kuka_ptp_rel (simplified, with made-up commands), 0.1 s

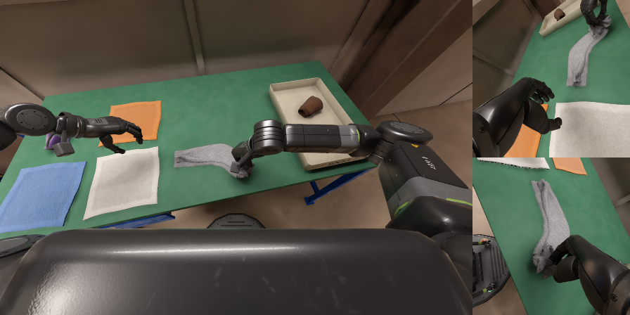R joints 65 32 -87 124 50 -79 47, 311 -32 880, -19 -20 -96, 68 68 -28, 0, tips 14 45 121, 16 59 125, 4 57 124, -12 52 122, -28 54 110. L joints 26 94 -41 115 107 -42 -34, 361 365 952, 0 -1 -100, -69 72 0, 46, tips 15 -16 124, 21 -77 125, 4 -77 125, -13 -78 122, -28 -80 109. Torso joints 333. Base. Head 0 60. Camera 64 2 1406, 48 0 -88, 0 -100 0

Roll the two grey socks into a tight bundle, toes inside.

R: PTP_REL {A1 0.92, A2 -1.81, A3 0.27, A4 -2.34, A5 2.69, A6 -1.47, A7 -0.88}
L: GRIP(45.8)
